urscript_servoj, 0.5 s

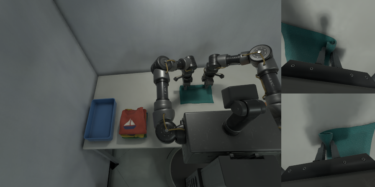R joints 104 5 -125 86 -58 18 82, 549 -87 19, -4 0 -100, -100 2 4, 18. L joints 101 4 -120 83 -62 17 78, 552 74 19, -4 0 -100, 100 -2 -4, 18. Torso joints 634. Base. Camera -182 278 1074, 55 13 -83, 1 -99 -14
servoj([1.8118, 0.0882, -2.1737, 1.4999, -1.0072, 0.3194, 1.4342]) # right
rq_move(214) # right
servoj([1.7714, 0.0746, -2.1007, 1.4461, -1.0845, 0.3014, 1.3639]) # left
rq_move(212) # left
set_torso([0.634])
set_base([0.000, 0.000, 0.0000])

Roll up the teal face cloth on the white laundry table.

servoj([1.8416, 0.1360, -2.1548, 1.7874, -0.9823, -0.1027, 1.6364]) # right
rq_move(224) # right
servoj([1.7980, 0.1439, -2.0802, 1.7529, -1.0353, -0.1082, 1.5615]) # left
rq_move(221) # left
